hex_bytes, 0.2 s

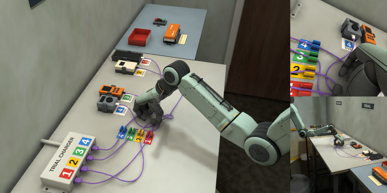R 20 765 806, 10 98 -14, -77 17 61, 10, tips 22 36 129, 23 78 130, 8 52 89, -14 48 80. Base. Camera 1620, 0 62 78, 100 -1 0

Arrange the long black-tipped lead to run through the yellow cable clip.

7FE77E7F5860811802EA4800800800800800800800800800800800800800800800
